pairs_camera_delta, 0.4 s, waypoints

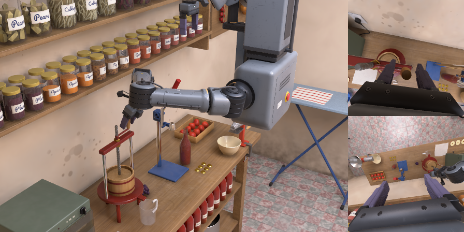R 69 -396 1936, 0 90 44, -52 38 -77, 94. L -226 35 2037, -38 70 61, 53 -38 76, 55. Base. Camera 2267, 0 -90 -44

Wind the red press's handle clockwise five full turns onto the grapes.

L: position x=+1 y=-1 z=-2 rotation rx=+0.0 ry=+0.4 rz=+0.2 grip=+9 | base forward=+0 left=+0 turn_left=+0.0
